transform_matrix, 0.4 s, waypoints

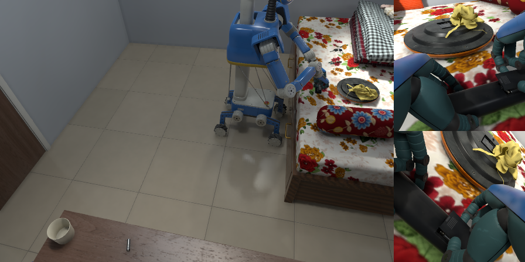R 496 -28 15, -11 0 -99, 99 5 -11, 13, tips 17 25 106, 18 62 107, 6 44 65. L 489 63 15, 2 -61 -80, -100 -4 0, 26, tips 15 -18 124, 16 -73 125, 6 -45 63. Base. Camera 192 -1914 1429, -25 64 -73, 95 30 -6
right matrix: -0.048 0.993 -0.111 0.496 0.999 0.047 -0.005 -0.028 0.000 -0.111 -0.994 0.015; gripper: 0.013; thumb: 0.017 0.025 0.106; index: 0.018 0.062 0.107; middle: 0.006 0.044 0.065
left matrix: 0.033 -0.999 0.020 0.489 -0.795 -0.039 -0.605 0.063 0.606 0.004 -0.796 0.015; gripper: 0.026; thumb: 0.015 -0.018 0.124; index: 0.016 -0.073 0.125; middle: 0.006 -0.045 0.063
base: 0.000 0.000 0.000

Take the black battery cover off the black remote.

right matrix: -0.048 0.993 -0.110 0.497 0.999 0.048 -0.005 -0.028 0.000 -0.110 -0.994 0.029; gripper: 0.008; thumb: 0.017 0.031 0.105; index: 0.018 0.057 0.106; middle: 0.006 0.045 0.065
left matrix: 0.032 -0.999 0.020 0.489 -0.795 -0.038 -0.605 0.063 0.605 0.003 -0.796 0.014; gripper: 0.012; thumb: 0.016 -0.030 0.122; index: 0.017 -0.061 0.123
